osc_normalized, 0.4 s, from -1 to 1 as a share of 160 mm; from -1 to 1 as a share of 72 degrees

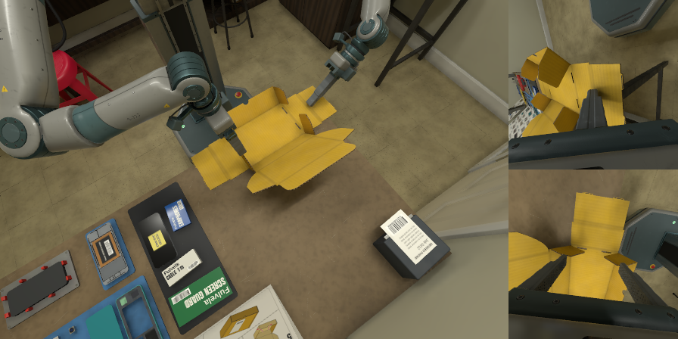R 495 -94 115, 3 16 -99, -100 0 -3, 114. L 489 226 18, 0 -71 -70, 0 70 -71, 0. Base. Camera 834 -190 718, -33 15 -93, 54 84 -6

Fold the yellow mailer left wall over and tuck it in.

[-0.008, -0.005, -0.099, 0.000, 0.000, 0.000, -0.99, 0.000, 0.000, 0.000, 0.000, 0.000, 0.000, 1.00, 0.000, 0.000, 0.000]
